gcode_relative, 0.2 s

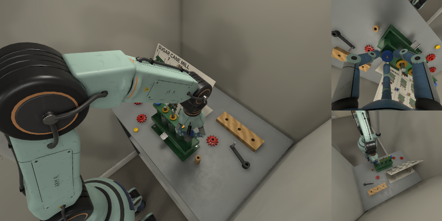R 439 -32 1054, 1 0 -100, -12 99 0, 35, tips 0 -26 146, 22 12 146, -22 13 146. Base. Camera 193 -245 1659, 32 48 -82, 77 -63 -7

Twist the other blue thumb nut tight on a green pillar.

G91 G1 X0.2 Y-0.1 Z-1.2 A0.3 B0.1 C24.1 S34.9
